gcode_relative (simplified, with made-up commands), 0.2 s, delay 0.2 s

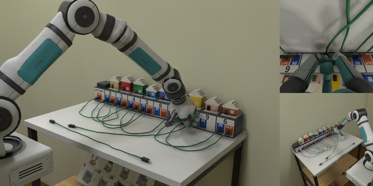R 748 -211 31, 57 0 -82, 67 59 46, 16, tips 0 14 126, -14 8 107, 7 7 143, 16 -19 81, -10 -6 143. Base. Camera -357 -831 504, 76 60 -27, 62 -78 2

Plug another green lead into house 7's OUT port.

G91 G1 X5.9 Y0.2 Z-0.2 A-0.4 B-0.2 C0.0 S23.6
